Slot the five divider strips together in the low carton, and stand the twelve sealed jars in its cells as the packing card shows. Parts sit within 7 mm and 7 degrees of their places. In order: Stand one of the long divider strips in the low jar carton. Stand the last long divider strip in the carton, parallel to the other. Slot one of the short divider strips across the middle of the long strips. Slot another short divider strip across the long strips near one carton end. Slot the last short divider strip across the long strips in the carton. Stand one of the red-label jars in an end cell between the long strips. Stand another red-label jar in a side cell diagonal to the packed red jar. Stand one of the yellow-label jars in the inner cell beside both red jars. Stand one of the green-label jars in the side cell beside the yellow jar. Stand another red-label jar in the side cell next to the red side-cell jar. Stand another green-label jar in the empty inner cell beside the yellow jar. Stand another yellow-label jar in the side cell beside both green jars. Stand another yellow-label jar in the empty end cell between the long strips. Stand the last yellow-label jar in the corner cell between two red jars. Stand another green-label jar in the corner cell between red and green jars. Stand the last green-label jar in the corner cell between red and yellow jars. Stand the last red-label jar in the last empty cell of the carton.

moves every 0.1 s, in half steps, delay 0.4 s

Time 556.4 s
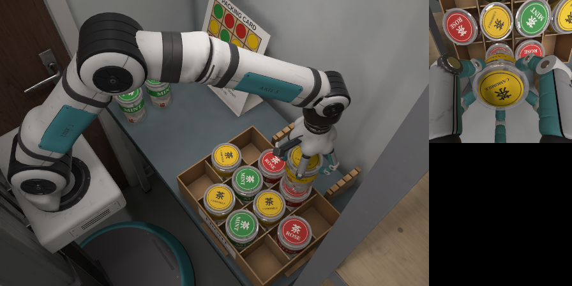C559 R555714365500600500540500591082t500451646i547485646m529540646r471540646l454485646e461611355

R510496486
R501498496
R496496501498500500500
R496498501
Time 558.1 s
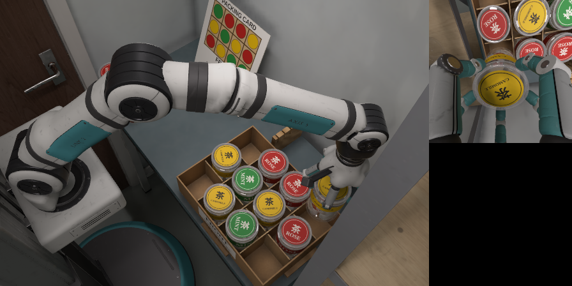C559 R567714348500600500546500589082t500451646i547485646m529540646r471540646l454485646e470619349

R496546499
R496550501
R498560500
R496570501
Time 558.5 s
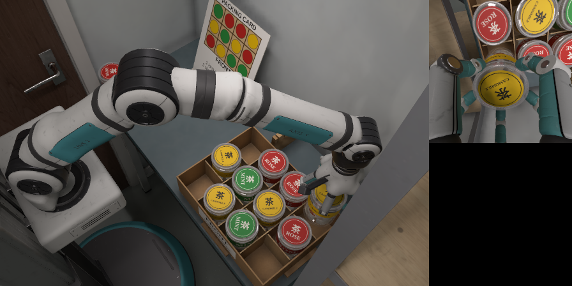C559 R566725348500600501546500589082t500451646i547485646m529540646r472540646l454485646e472621349

R496572501i485506497m490487497
R496560501
R496542501
R496528499
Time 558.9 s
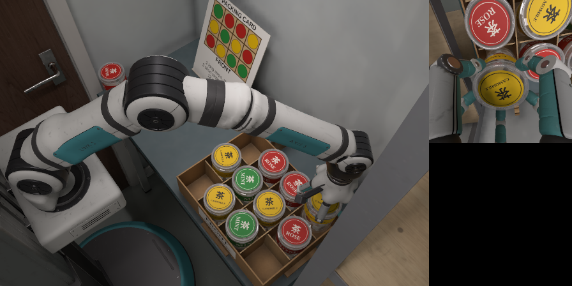C559 R566737348500600501546500589082t500451646i547485646m529540646r472540646l454485646e476625349

R496518499
R498508500
hold
hold
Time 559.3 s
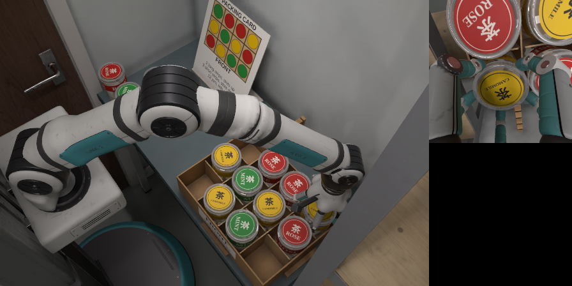C559 R566749348500600501546500589082t500452646i547485646m529540647r471540646l454485646e480631349

hold
Rt500505499i492503499m495493499r505493499l508502499
Rt500499500i499500500m500500501r500500501l501500500
R498500498i501500500m500501500r500501500l499500500
Rr500501500
R500500500t500499500i501500500m500500499l499500500
